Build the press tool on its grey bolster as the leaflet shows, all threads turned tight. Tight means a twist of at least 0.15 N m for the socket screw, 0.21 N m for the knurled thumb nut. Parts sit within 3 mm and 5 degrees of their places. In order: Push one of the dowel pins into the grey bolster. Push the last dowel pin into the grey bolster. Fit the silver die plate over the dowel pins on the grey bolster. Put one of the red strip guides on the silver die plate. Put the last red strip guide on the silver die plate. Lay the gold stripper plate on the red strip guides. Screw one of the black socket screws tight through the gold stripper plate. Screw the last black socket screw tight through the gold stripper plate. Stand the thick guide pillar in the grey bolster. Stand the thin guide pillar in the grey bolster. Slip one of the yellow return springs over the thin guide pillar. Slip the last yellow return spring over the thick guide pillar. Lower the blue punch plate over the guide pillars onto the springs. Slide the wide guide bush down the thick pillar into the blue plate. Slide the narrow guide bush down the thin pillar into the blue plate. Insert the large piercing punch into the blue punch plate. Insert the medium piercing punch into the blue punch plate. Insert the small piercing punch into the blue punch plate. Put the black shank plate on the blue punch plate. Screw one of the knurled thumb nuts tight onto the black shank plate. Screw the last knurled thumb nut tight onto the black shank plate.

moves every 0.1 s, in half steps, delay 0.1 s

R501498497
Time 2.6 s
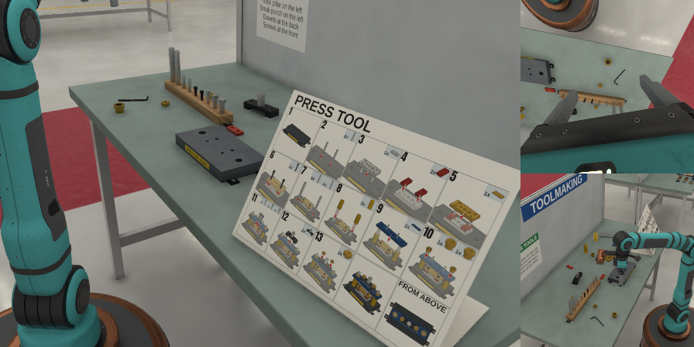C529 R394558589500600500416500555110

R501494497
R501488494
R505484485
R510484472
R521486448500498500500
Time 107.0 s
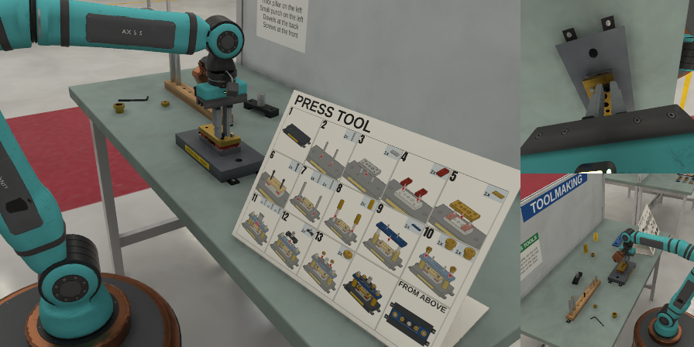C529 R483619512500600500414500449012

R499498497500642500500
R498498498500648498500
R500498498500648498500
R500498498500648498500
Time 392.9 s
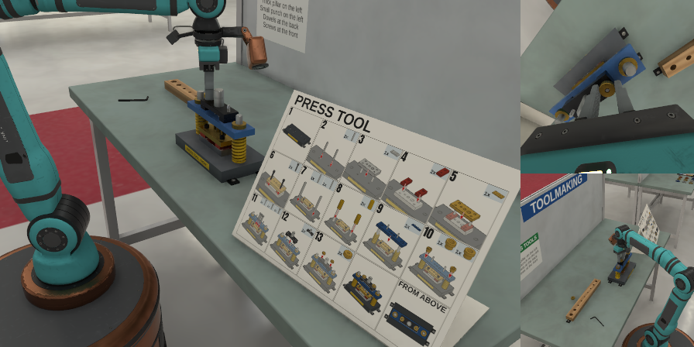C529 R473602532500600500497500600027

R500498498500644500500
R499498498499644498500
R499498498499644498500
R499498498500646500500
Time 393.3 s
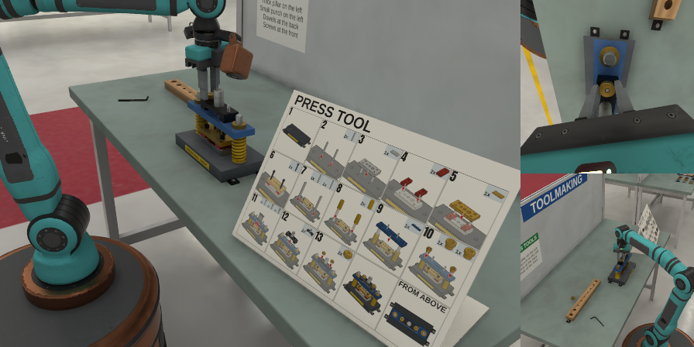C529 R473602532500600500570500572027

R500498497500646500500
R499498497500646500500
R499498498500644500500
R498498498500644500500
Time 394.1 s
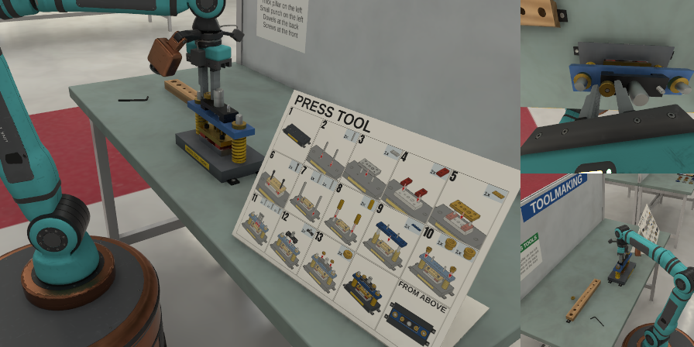C529 R474602532500600500569500428027

R498498499500592500500
hold
hold
R499498498500506500500
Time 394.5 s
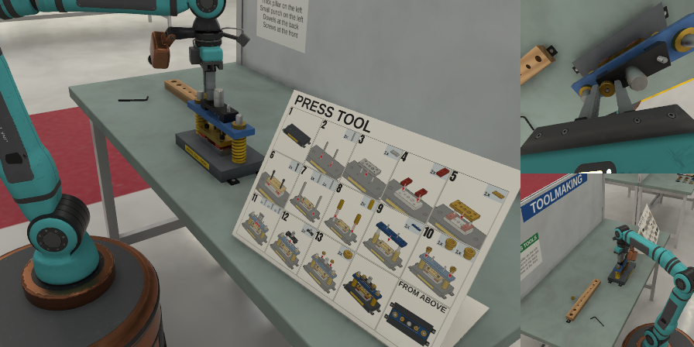C529 R474602532500600500527500404027

hold
hold
R499498498500500500510
R499498498500492500508
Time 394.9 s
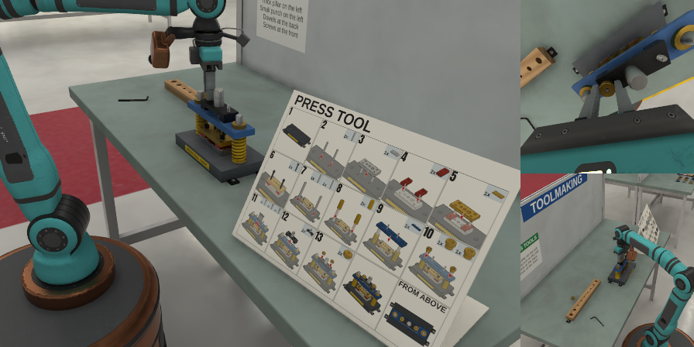C529 R474602532500600500525500403027

R498498499500454500500
R498498499500410500500
R498498499500378500500
R498498499500362500500
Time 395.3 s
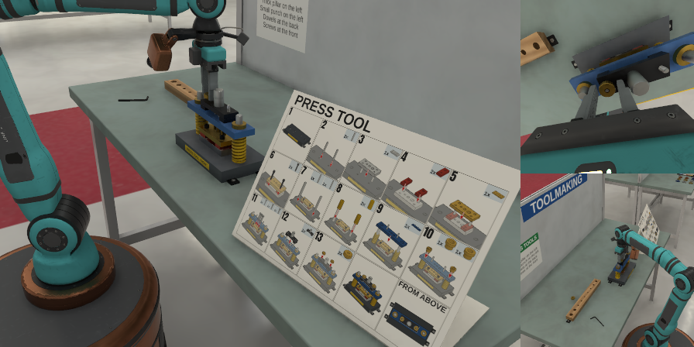C529 R474602532500600500551500414035

R498498499500358500500
R497498500500356500500
R497498499500356500500
R497498499500354500500
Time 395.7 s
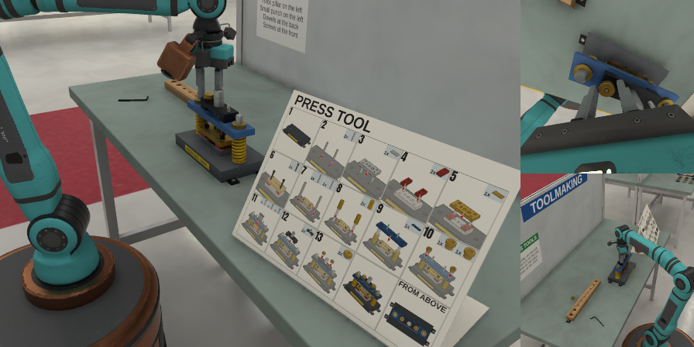C529 R474602532500600500597500476035

R498498498500354498500
R498498498500354498500
R498498499501356498500
R498498499500356500500
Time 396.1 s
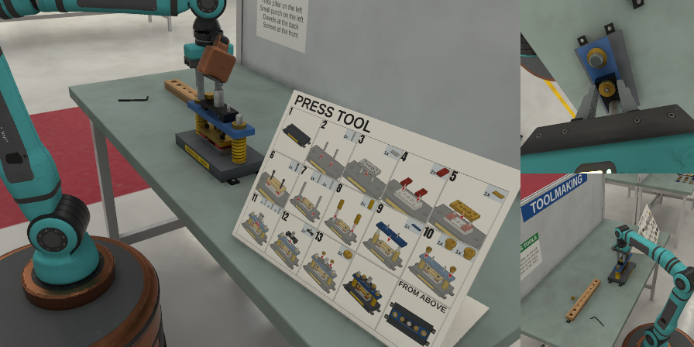C529 R474602532500600500585500553035

R498498499500356500500
R499498498500356500500
R497498499502356499500
R497498499502356499500
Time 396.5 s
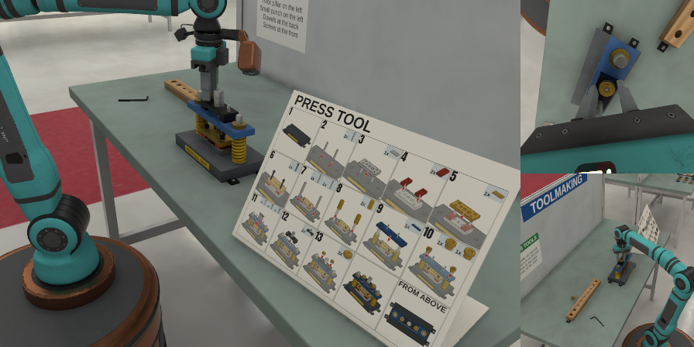C529 R474602532499600500521501598035

R496498498502354500500
R498498498500354498500
R498498499501354498500
R498498499500356500500
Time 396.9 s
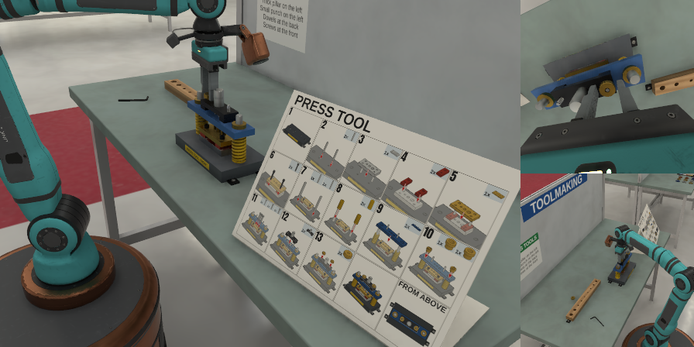C529 R474602532500600500444500583035

R498498499500356500500
R499498498501356502500
R497498499501356502500
R498498499500356500500
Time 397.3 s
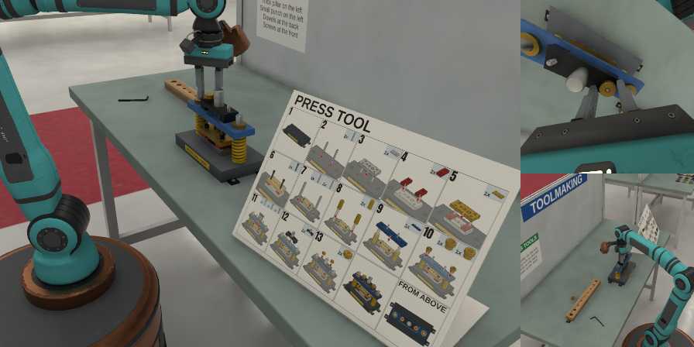C529 R474602532500600500401500517035

R498498498500354500500
R498498498500354500500
R498498499500354500500
R498498499500356500500
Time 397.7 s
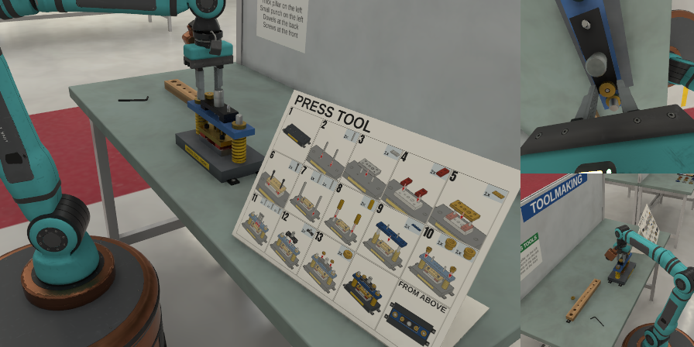C529 R474602532500600500420500441035

R497498500500356500480
R497498500500384500500
hold
R498498499501496502500
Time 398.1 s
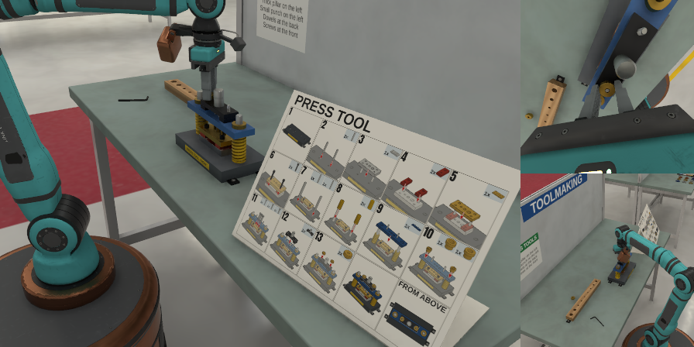C529 R474602532500600500480500402027

R498498498500560502500
R498498498500608502500
R498498499500632500500
R497498499500640500500
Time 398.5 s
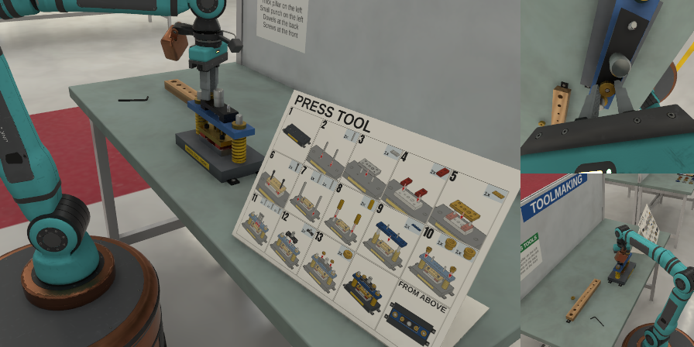C529 R474602532500600500451500413027

R499498498500644500500
R499498499500644500500
R498498499500644500500
R498498499498644499500
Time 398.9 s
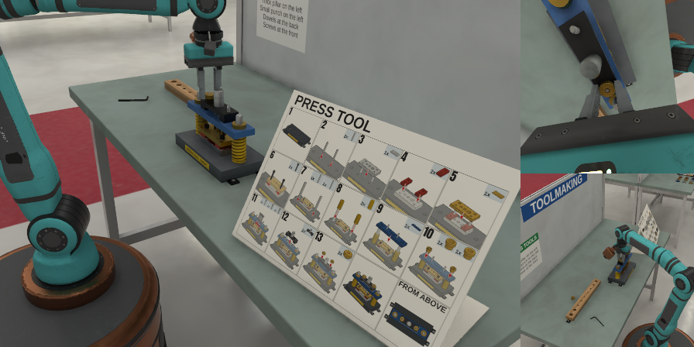C529 R473602532500600501404500474027

R498498500498646500500
R498498500500646500500
R500498500500646500500
R499498498500644500500
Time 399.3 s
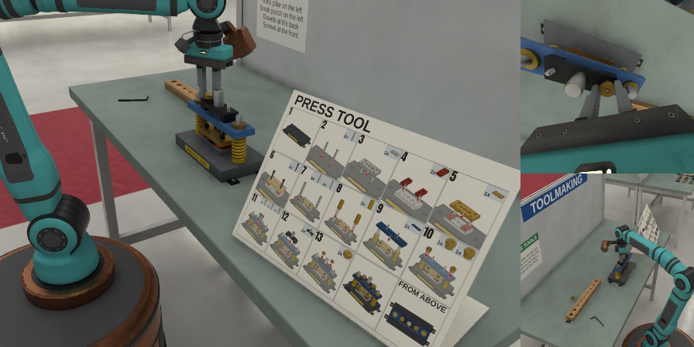C529 R473602532500600500414500551026

R499498498500644500500
R499498499500644500500
R498498499500646500500
R500498500500646500500
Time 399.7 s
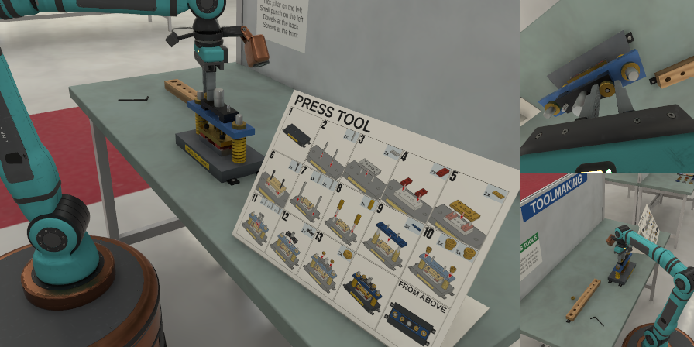C529 R473602532500600500477500597026

R500498498500646500500
R500498498500644500500
R499498498500644500500
R499498498500644500500
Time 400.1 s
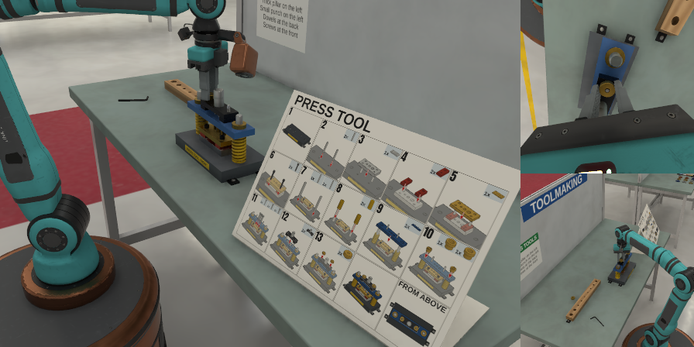C529 R473602532500600500554500584026

R499498498498644501500
R498498499500646500500
R499498497500646500500
R499498498500646500500
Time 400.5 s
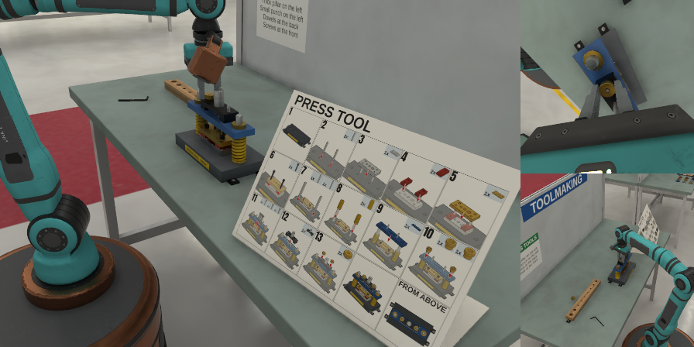C529 R473602532500600500598500519026

R498498498500644500500
R498498498500644502500
R499498498501644502500
R499498498500646500500
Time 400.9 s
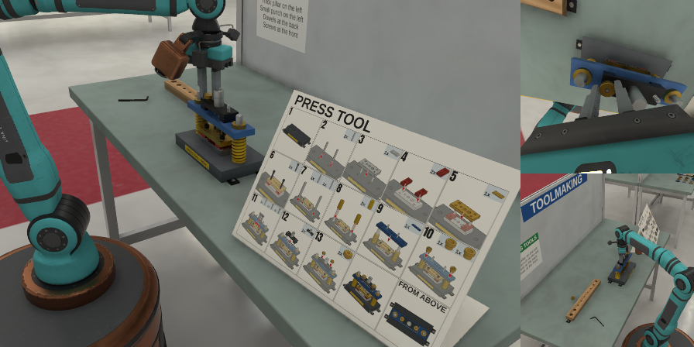C529 R474602532500600500582500443026

R499498498500632500500
R498498499500592500500
hold
hold
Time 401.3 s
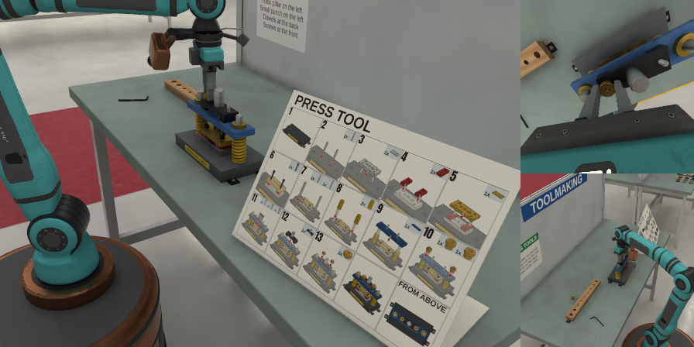C529 R474602532500600500530500405026

hold
hold
hold
R499498498500500500510
R499498498500492500508
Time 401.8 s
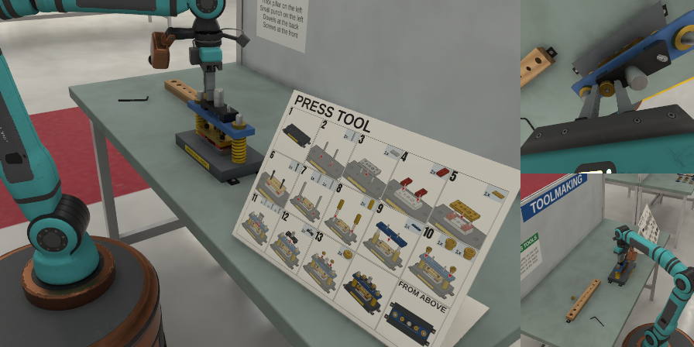C529 R474602532500600500525500403026

R498498499500454500500
R498498499500412500500
R498498499500378500500
R498498499500362500500
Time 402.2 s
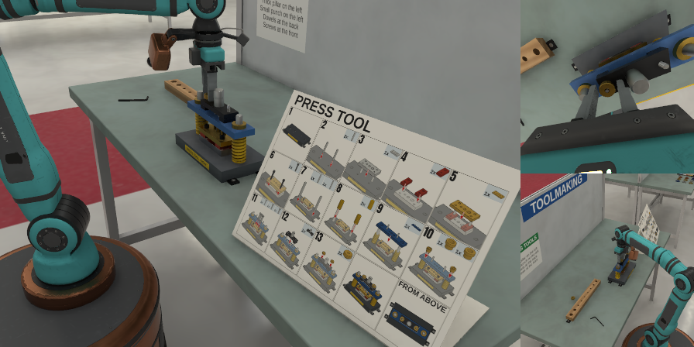C529 R474602532500600500544500410034

R498498499500358500500
R499498499500356500500
R497498499500356500500
R497498499500354500500
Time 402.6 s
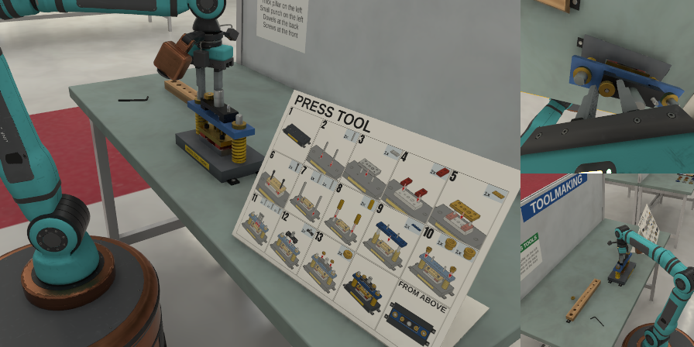C529 R474602532500600500594500466034

R498498498500354500500
R498498498500354498500
R498498499501356498500
R496498498501356498500
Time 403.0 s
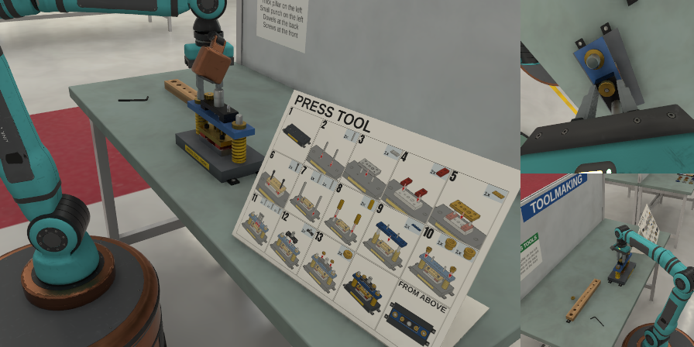C529 R474603532499600500590500545034

R497498500500356500500
R497498500500356500500
R497498499500356500500
R497498499501354497500
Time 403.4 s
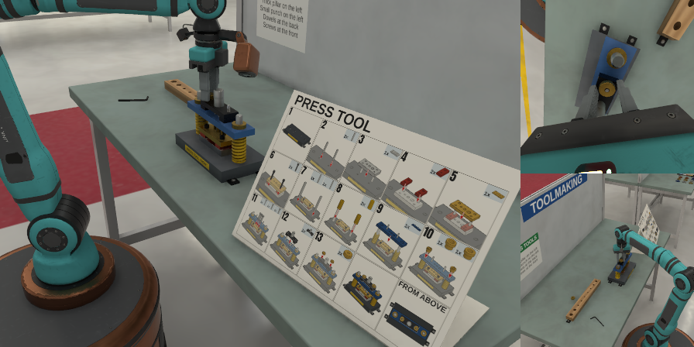C529 R474603532499600500530500595034

R498498498502354498500
R498498498500354498500
R499498498500356500500
R498498499500356500500
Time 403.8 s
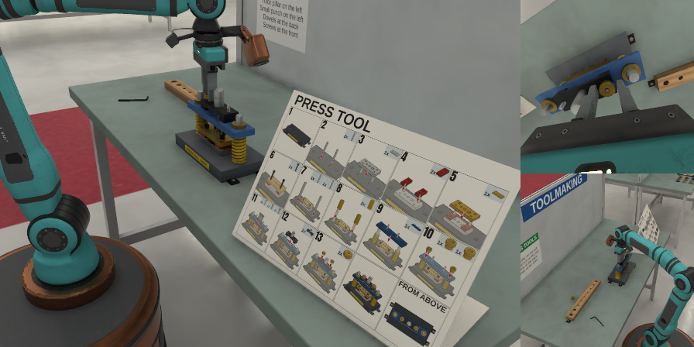C529 R474603532500600500452500588034

R498498499502356501500
R497498500501356502500
R497498499500356500500
R498498499500356500500
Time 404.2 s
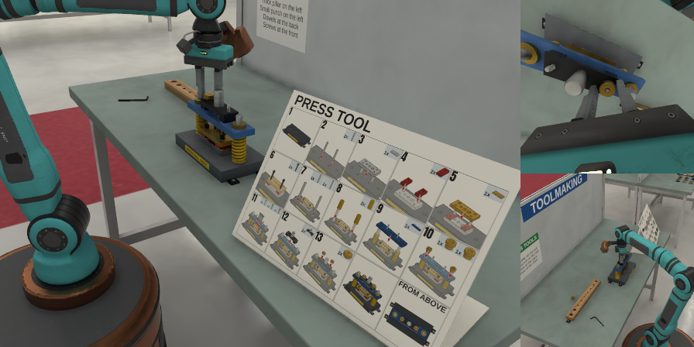C529 R474603532500600500404500527034

R498498498500354500500
R498498498500354500500
R498498499500354500500
R498498499500356500500
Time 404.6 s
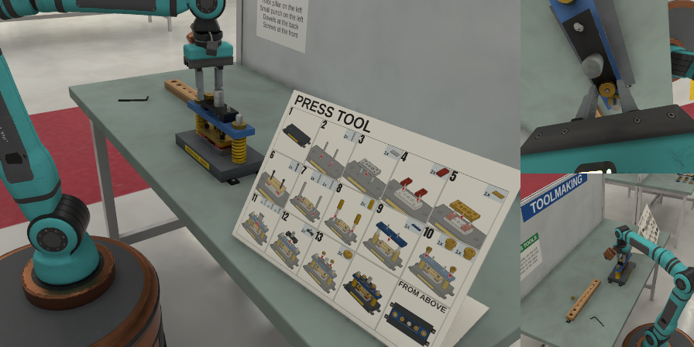C529 R473603532500600500414500449034

R499498499500356500480
R499498498498384501500
hold
R498498499500496500500
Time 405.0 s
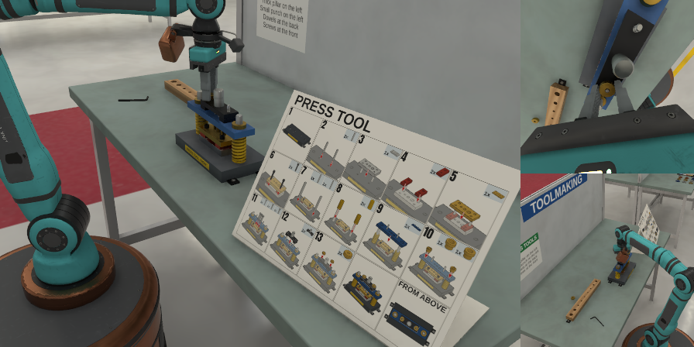C529 R474603532500600500474500403027

R498498498500560500500
R498498498500608500500
R498498499500632500500
R497498499500640500500
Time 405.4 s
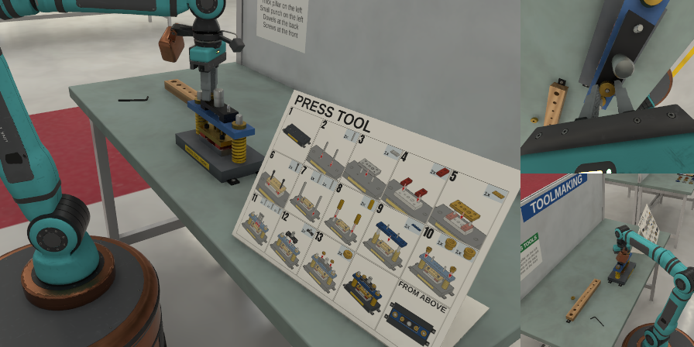C529 R474603532500600500459500409027

R499498498500642500500
R499498499500644500500
R498498499500646500500
R498498499500646500500
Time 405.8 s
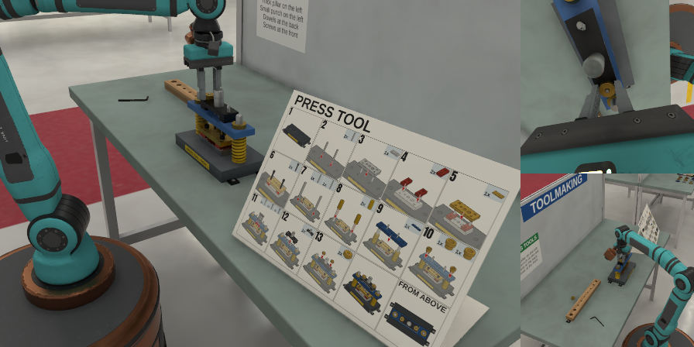C529 R474603532500600500407500464027

R498498500500646500500
R498498500500644500500
R500498500500644500500
R499498498502644499500
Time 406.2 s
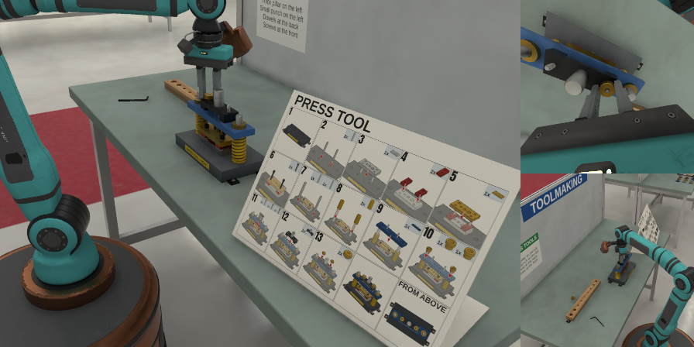C529 R473603532500600500409500542027

R499498498502646499500
R499498499501646499500
R500498500500644500500
R500498500500644500500
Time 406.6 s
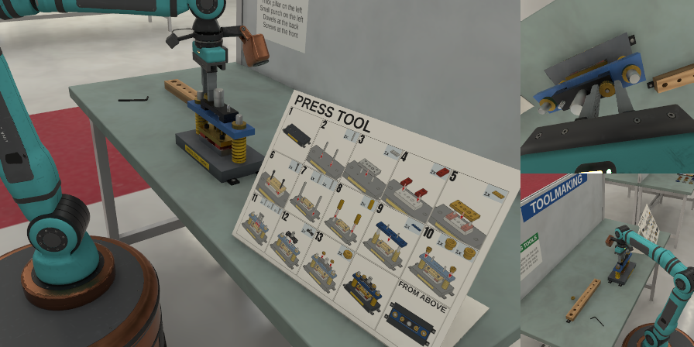C529 R473603532500600500468500595026

R500498498500646500500
R498498498500460500500
hold
hold
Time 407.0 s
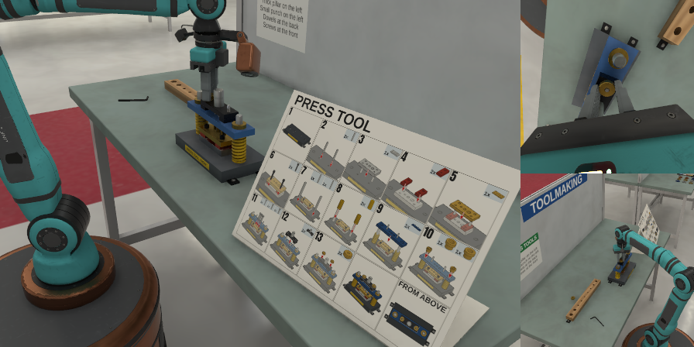C529 R474603532500600501536500593027

hold
hold
R496496498500498498500
R496496498500520498500
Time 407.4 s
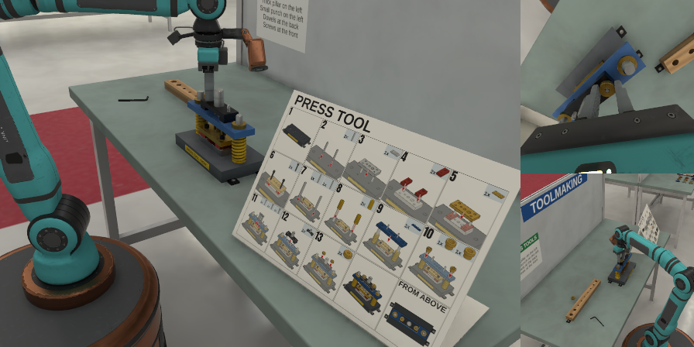C529 R474603532500600500493500600027

R496494498500534498500
R498494498500542500500
R498494498500534500500
hold
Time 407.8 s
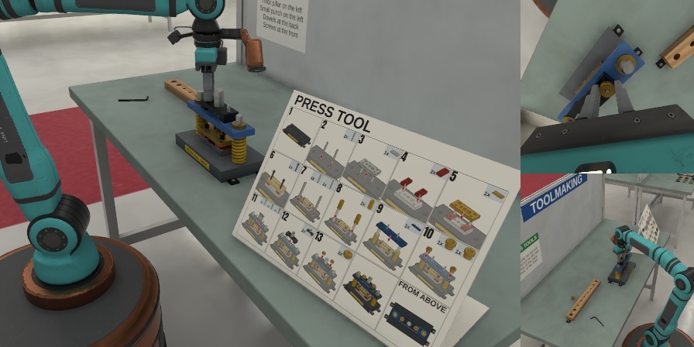C529 R473603532500600500505500600027

hold
hold
hold
hold
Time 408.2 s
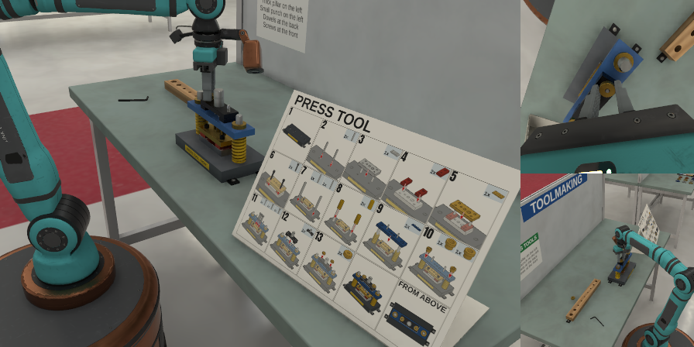C529 R473603532500600500513500599027

R498498498500500500500
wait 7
R498498498500500500510
R498498498500500500508
hold
hold
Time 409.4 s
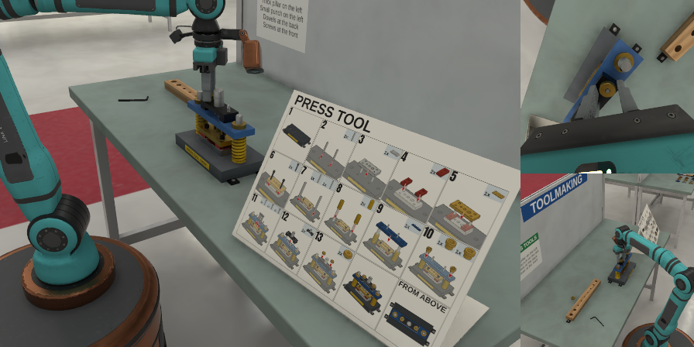C529 R473603532500600500513500599035

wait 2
R498488498500502500500
R498480498
R498470498
R498466500500502500500
R499466506
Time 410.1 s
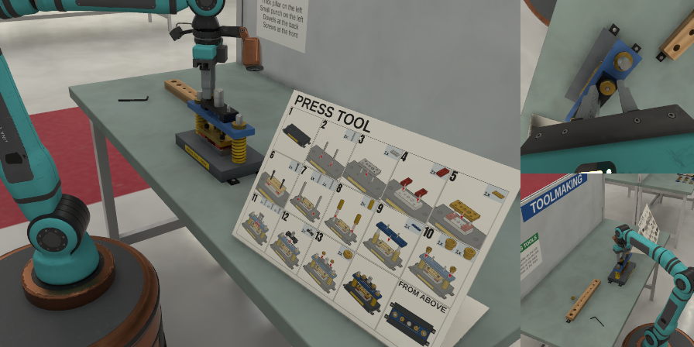C529 R473600532500600500514500599035

R498470516
R496480539
R492490566
R489502601
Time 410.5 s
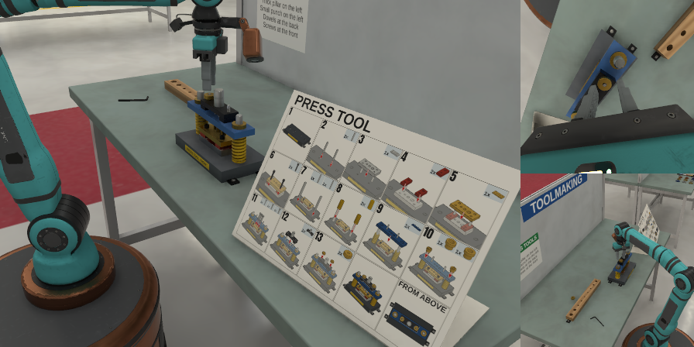C529 R473596534500600500515500599035

R487514629
R487526652
R484536664502500500517
R483544670
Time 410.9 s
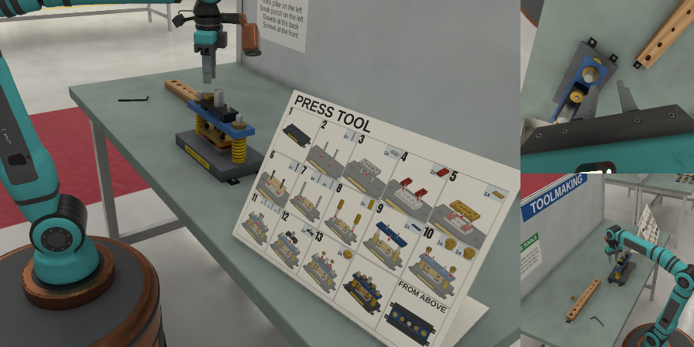C529 R472597552500600499515501599035

R482550675
R482554675
R482558675
R482562675
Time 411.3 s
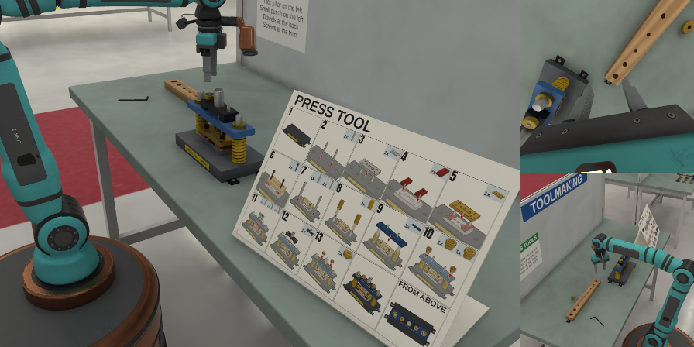C529 R470605580500600499515500599052

R482564675
R484564672
R485562664
R486562644
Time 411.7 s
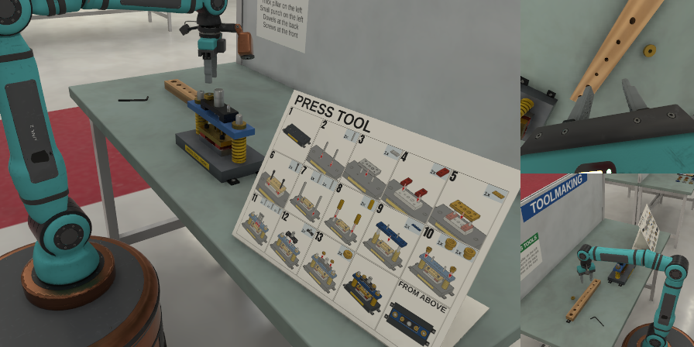C529 R467615607500600499515501599052

R488560617
R490556582
R494552552
R496544527
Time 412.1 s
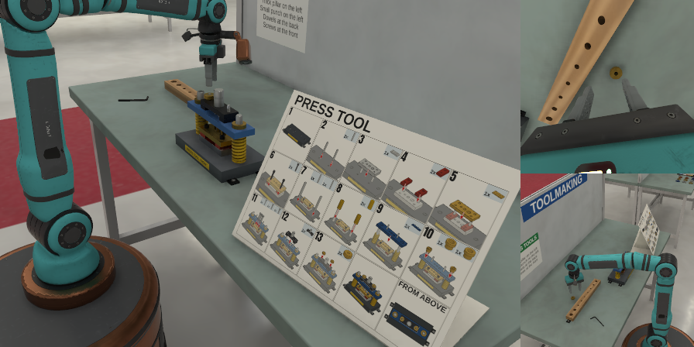C529 R466625628500600500515500599052

R498536510500500500500
R499522504
hold
hold
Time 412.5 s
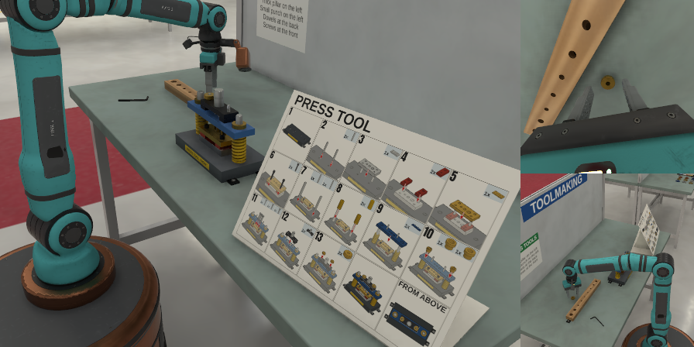C529 R465631631500600500515500599052

hold
hold
R498502498
R500508498
R500516498
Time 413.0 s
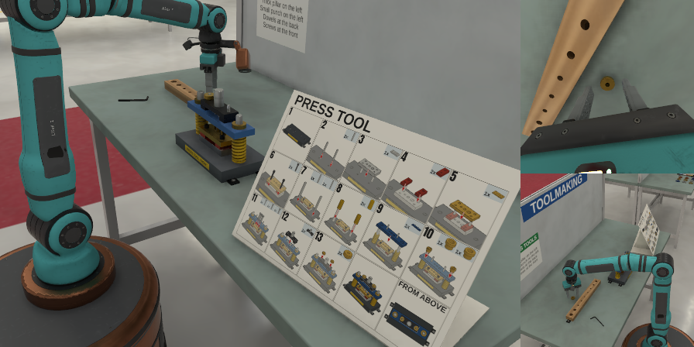C529 R465632631500600500515500599052

R500524498
R498522498
R498518498
R498510500
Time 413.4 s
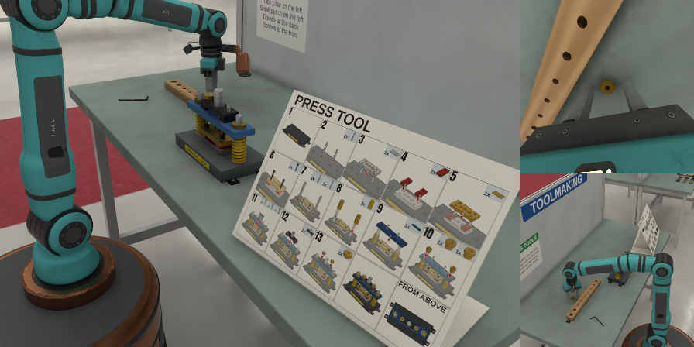C529 R465636631500600500515500599052

hold
hold
hold
hold
R498498498500500500465
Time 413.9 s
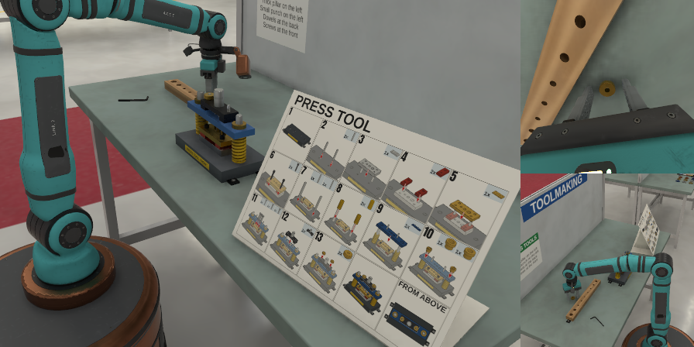C529 R465637632500600500515500599052

hold
hold
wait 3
R500488498
R499476496502498500500
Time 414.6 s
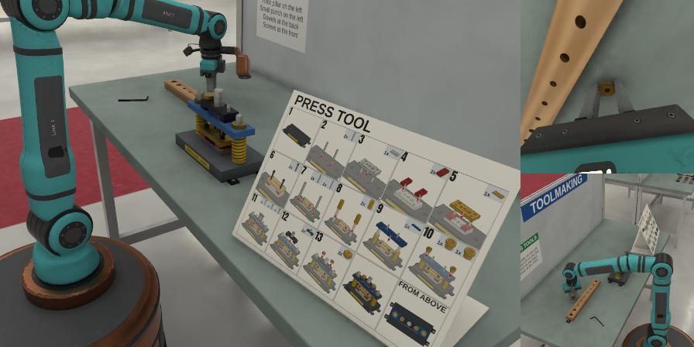C529 R465637631500600500515500599027

R500462490502492500500
R502452475500480500500
R507444451500458500500
R512438424500436500500
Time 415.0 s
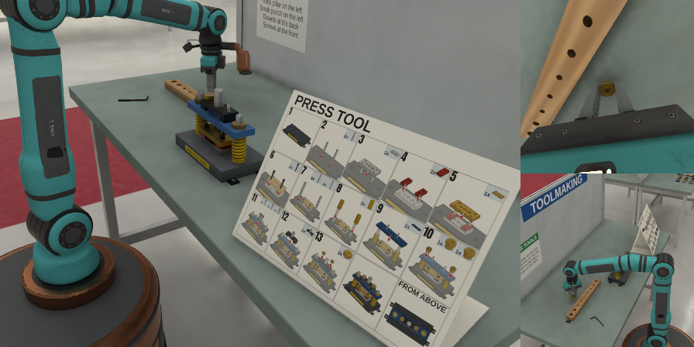C529 R465632630500600500511500599027

R519432391500414500500
R522428363500398500500
R526428344500390500500
R527428338501386498500
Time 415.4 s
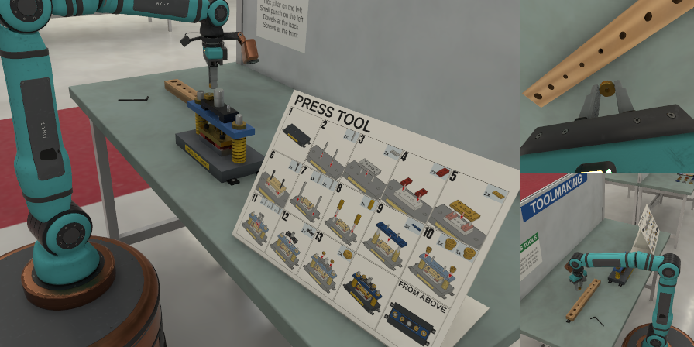C529 R468622615500600500470499595027

R525428338498386499500
R526430339498388499500
R526430340499390499500
R525430339499390498500
